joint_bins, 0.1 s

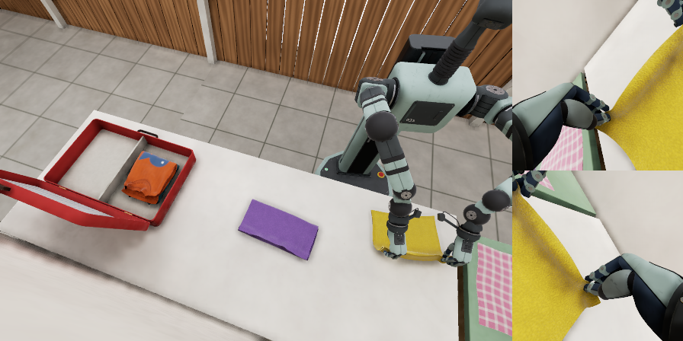R joints 119 10 33 92 25 14 -16, 614 -93 71, 10 3 -99, 98 14 11, 0, tips 15 30 105, 23 41 105, 4 41 106, -11 38 102. L joints 103 25 64 90 46 26 -34, 616 99 72, 12 -2 -99, -99 10 -12, 0, tips 14 -31 105, 21 -44 106, 5 -43 107, -11 -38 102. Torso joints 687. Base. Camera 886 -561 1082, -48 -6 -87, -12 99 0

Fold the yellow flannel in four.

134 130 129 140 130 136 132 2 128 128 128 128 128 128 128 128 128 128 128 128 132 132 128 141 132 136 135 0 128 128 128 128 128 128 128 128 128 128 128 128 128 128 128 128
